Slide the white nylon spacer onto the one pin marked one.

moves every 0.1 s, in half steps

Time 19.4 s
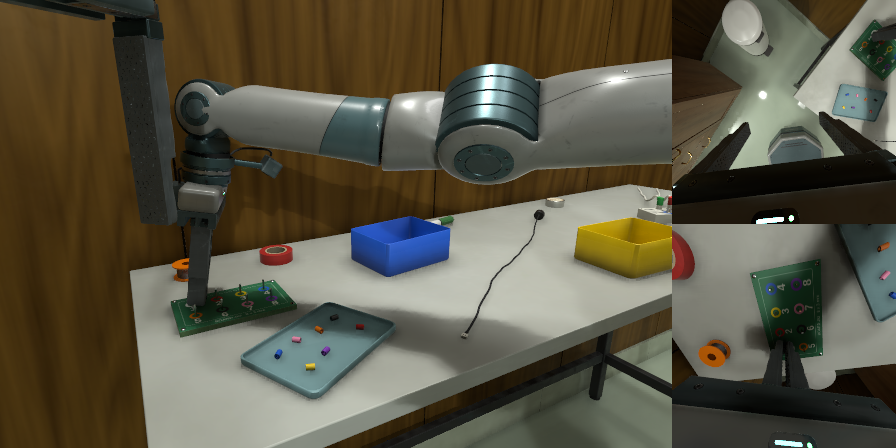C516 R451568388483599497514500401013e543506363 L465519303500600500532500595128e497485232

hold
hold
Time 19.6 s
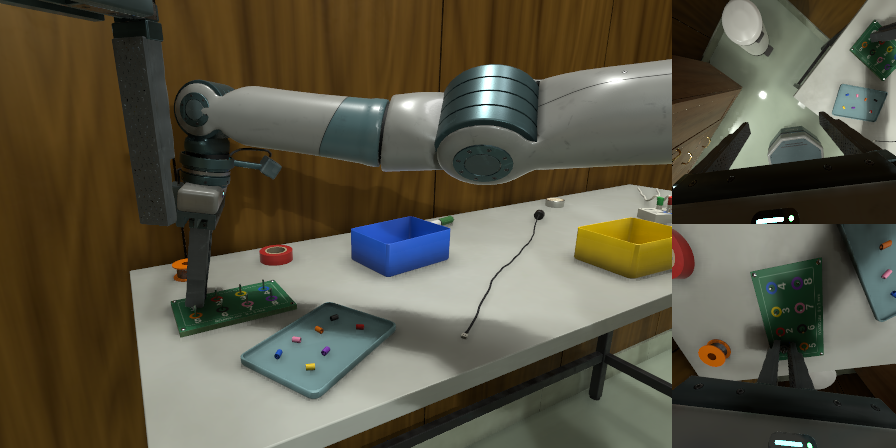C516 R450568388483598498514500401015e543506363 L465519303500600500532500595128e497485232

R506492495
R507482496
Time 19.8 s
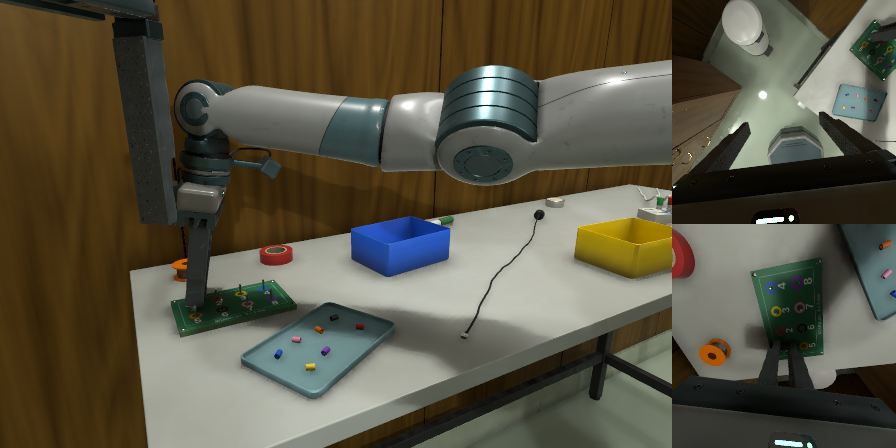C516 R450568388483598498514500401015e543506363 L465519303500600500532500595128e497485232

R510468496
R517448498
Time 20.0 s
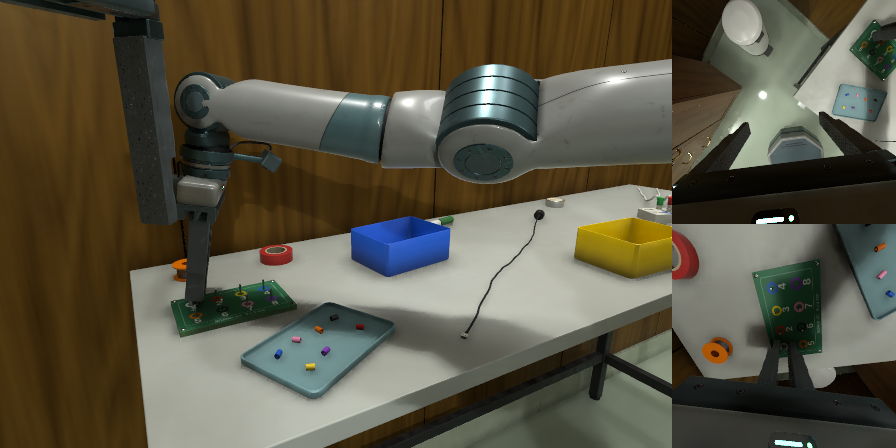C516 R451565388482598498514500401015e544506364 L465519303500600500532500595128e497485232

R528430499
R542414502
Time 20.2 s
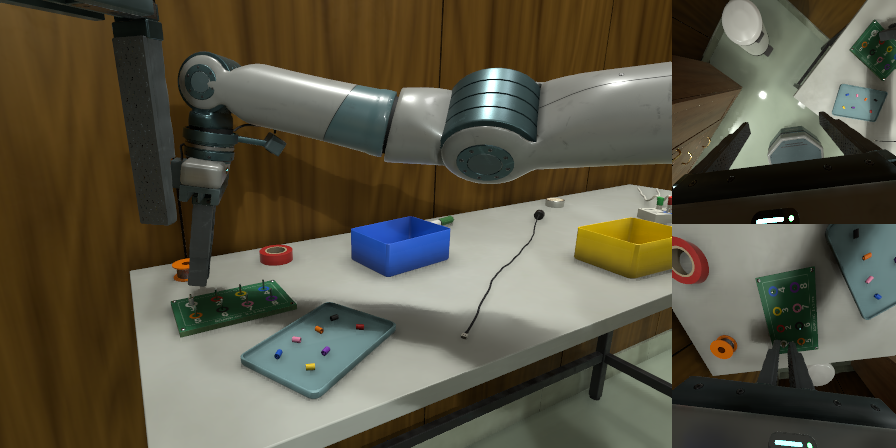C516 R453558388482598498514501401015e546506367 L465519303500600500532500595128e497485232

R549412504500500500525
R548424503
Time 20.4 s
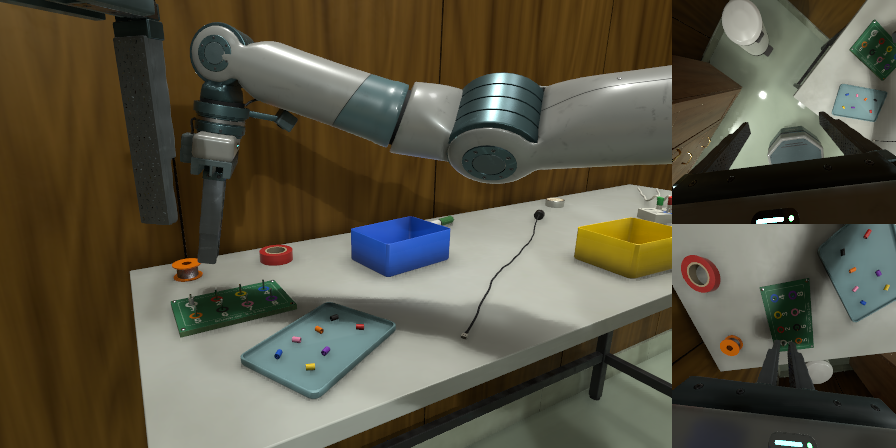C516 R457550389482598498514501401015e549507372 L465519303500600500532500595128e497485232

R538446501e517492525
Re508488512
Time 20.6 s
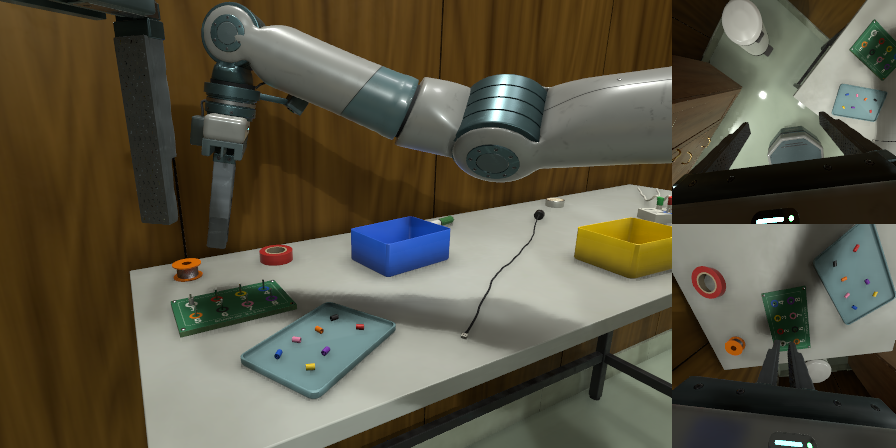C516 R460546390482598498514501401029e552508375 L465519303500600500532500595128e497485232

R509488498
hold
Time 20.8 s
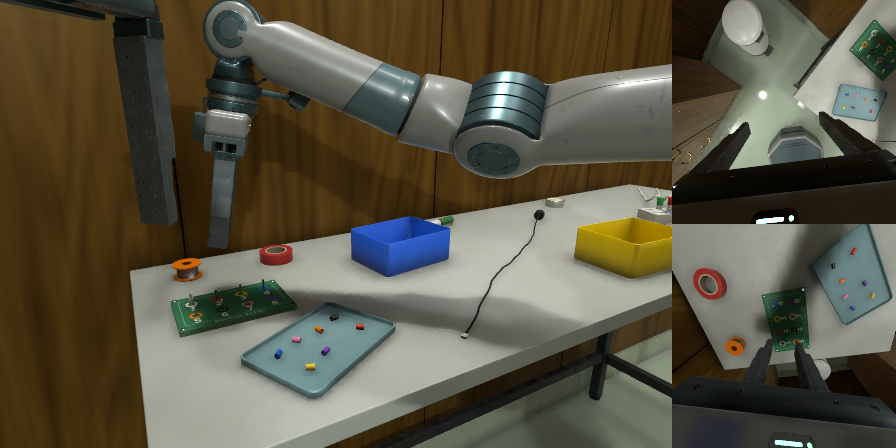C516 R461546390482598498514501401040e552507376 L465519303500600500532500595128e497485232

R503496497
hold
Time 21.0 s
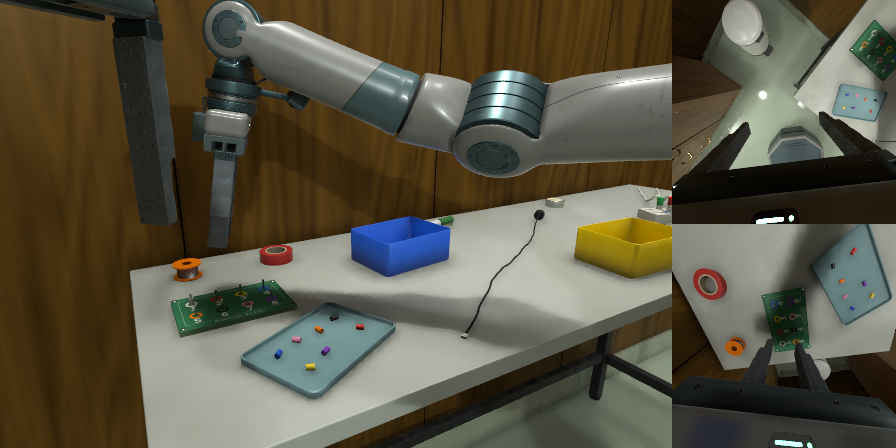C516 R461545390482598498514500401040e552506376 L465519303500600500532500595128e497485232

hold
hold
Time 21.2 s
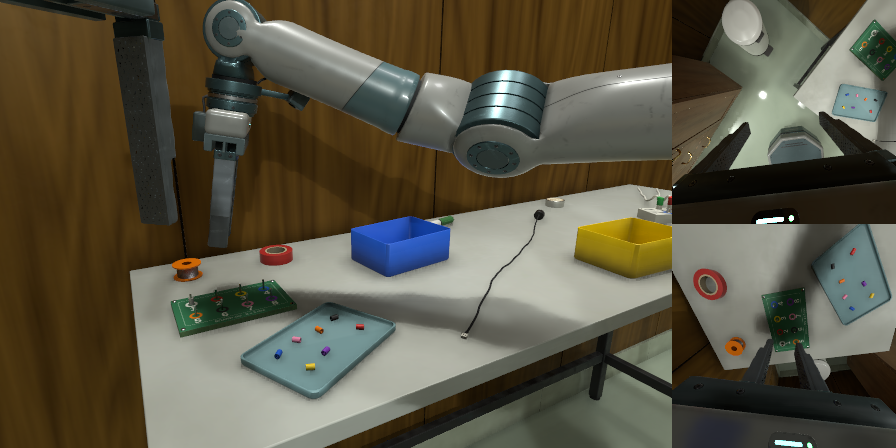C516 R461545390482598498514500401040e552506376 L465519303500600500532500595128e497485232

hold
hold
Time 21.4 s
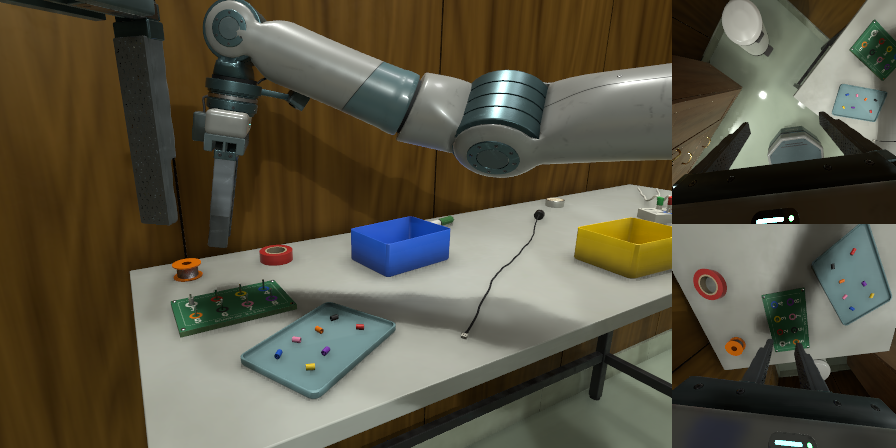C516 R461545390482598498514500401040e552506376 L465519303500600500532500595128e497485232

R503498497
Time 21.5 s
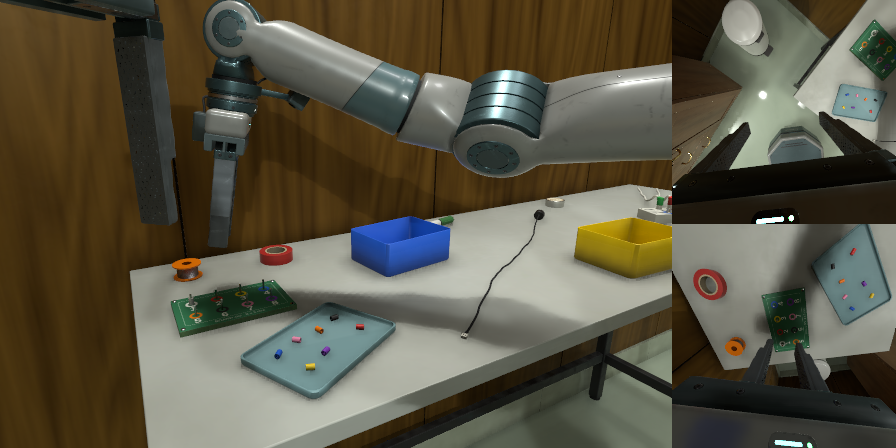C516 R461545390482598498514500401040e552506376 L465519303500600500532500595128e497485232

hold
hold
R503498497
done
